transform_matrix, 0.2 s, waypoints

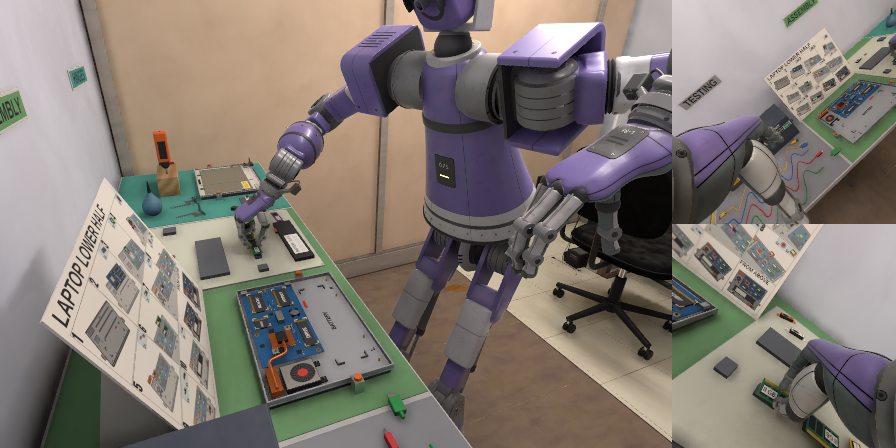R 359 -347 31, 0 0 -100, 97 -23 0, 4, tips 15 33 123, 16 60 125, 7 45 64, -10 43 56. L 324 381 316, 0 0 -100, -90 44 0, 96, tips 15 12 123, 21 -106 124, 4 -106 125, -13 -107 122. Base. Camera 750 538 528, -54 -72 -43, -80 60 -1
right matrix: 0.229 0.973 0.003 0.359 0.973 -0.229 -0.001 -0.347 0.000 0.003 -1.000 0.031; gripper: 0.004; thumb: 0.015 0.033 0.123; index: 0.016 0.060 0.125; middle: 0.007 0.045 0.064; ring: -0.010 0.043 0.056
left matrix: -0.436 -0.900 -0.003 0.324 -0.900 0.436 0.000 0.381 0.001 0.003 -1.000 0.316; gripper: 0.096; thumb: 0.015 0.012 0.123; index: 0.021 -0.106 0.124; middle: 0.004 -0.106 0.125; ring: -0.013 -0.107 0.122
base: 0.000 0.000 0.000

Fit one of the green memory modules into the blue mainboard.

right matrix: 0.229 0.974 0.003 0.362 0.974 -0.229 0.000 -0.332 0.000 0.003 -1.000 0.051; gripper: 0.000; thumb: 0.016 0.042 0.120; index: 0.017 0.052 0.122; middle: 0.006 0.044 0.064; ring: -0.010 0.043 0.057
left matrix: -0.436 -0.900 -0.003 0.324 -0.900 0.436 0.000 0.381 0.001 0.003 -1.000 0.317
